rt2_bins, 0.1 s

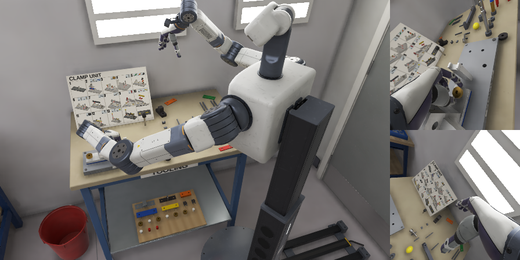R 592 -73 461, 0 0 -100, 100 0 0, 96, tips 15 -12 123, 21 106 124, 4 106 125, -13 107 122, -28 104 102. L 633 273 58, 0 -2 -100, -27 96 -2, 5, tips -3 -32 124, 32 -60 126, 6 -44 70, -10 -41 63, -21 -40 56. Base. Camera -319 777 1015, 51 -58 -63, -74 -67 2

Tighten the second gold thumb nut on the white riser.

0 128 128 128 128 128 128 0 128 128 128 128 128 128 128 128 128 128 128 128 128 128 128 128 128 128 128 128 128 216 133 131 128 124 125 128 128 128 128 128 128 128 128 128 128 128 128 128
